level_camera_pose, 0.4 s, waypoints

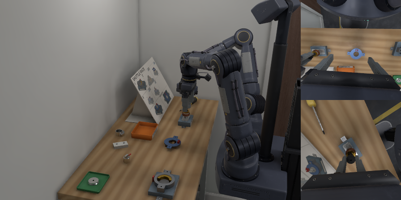R 195 780 1715, 1 100 0, 72 0 -69, 26. L 178 675 1493, 0 100 0, -34 0 -94, 110. Base. Camera 1737, 0 40 92, 100 0 0
R549695679501600500572500431026 L545669623500600500466500406110 B500500500

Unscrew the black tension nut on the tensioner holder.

R549695679500600499599500516017
